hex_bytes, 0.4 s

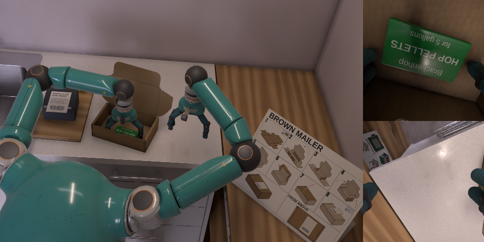R 135 1174 1181, 0 100 -1, -94 0 33, 107, tips 0 -63 146, 12 61 146, -12 61 147. L -95 1315 1274, 2 100 5, 100 -1 -7, 106, tips 0 60 145, 12 -60 146, -12 -65 146. Base. Camera 2246, 6 69 72, 100 -9 0

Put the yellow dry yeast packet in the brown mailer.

80080080080080080026C8008008008008008008008008008027C14CC8008008002E3800800800800800800800800800800800800
